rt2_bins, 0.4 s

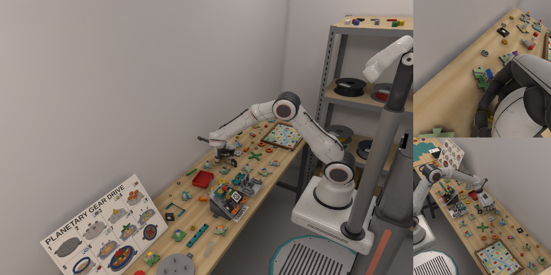R 718 -17 3, 16 4 -99, 14 -99 -1, 0, tips 25 52 155, 26 78 157, 9 62 96, -14 57 86, -30 58 78. Base. Camera -60 1024 1004, 54 -65 -54, -80 -60 -8

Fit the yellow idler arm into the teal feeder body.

0 128 128 145 128 128 128 255 128 128 128 128 128 128 128 128 125 127 129 125 128 129 126 128 128 128
